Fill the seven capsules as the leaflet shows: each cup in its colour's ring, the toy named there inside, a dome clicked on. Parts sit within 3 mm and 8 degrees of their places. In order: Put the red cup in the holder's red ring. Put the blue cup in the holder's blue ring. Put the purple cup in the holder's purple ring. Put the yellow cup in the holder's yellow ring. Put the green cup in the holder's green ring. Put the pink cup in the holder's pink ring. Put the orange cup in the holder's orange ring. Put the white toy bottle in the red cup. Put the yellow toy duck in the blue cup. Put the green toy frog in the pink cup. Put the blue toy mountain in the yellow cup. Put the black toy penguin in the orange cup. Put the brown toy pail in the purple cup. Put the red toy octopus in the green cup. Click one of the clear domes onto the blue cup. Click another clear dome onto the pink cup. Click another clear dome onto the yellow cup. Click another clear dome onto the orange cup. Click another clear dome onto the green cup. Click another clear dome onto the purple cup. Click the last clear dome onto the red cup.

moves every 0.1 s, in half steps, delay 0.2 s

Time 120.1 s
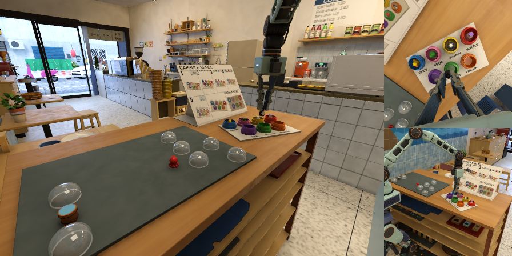C520 R575540424499600500598501518014e565434345

R549514509501486498500
R532516507
R515512503
hold
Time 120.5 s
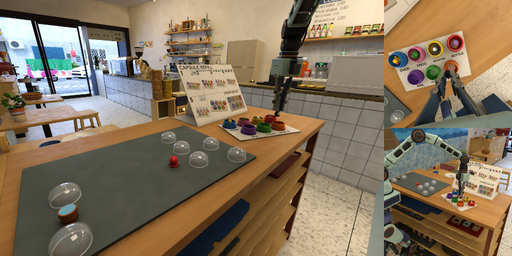C520 R591542427500600500594500533014e573437349

hold
hold
hold
hold
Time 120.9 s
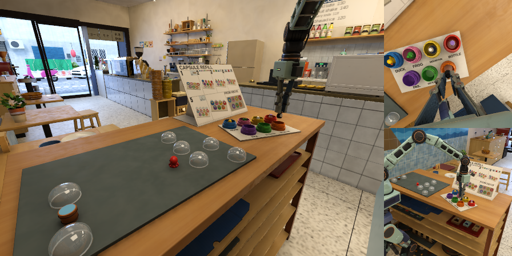C520 R592544428500600500594500534014e574438349

hold
R502516501
R502534501
R502542501
R500536500
R500530500
